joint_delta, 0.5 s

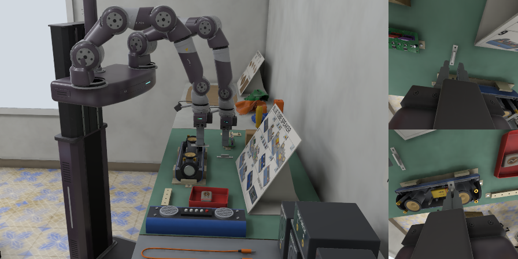R joints -28 41 35 82 0 22 8, 418 3 140, 1 0 -100, 35 -94 0, 5. L joints 2 64 10 95 -1 11 19, 454 202 75, 0 0 -100, 35 -94 0, 22. Torso joints 854. Base. Camera 966 -1342 697, -37 87 -33, 92 40 1

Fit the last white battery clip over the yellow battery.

R433560539486509418558495 L501512500489500500499500 B500500500
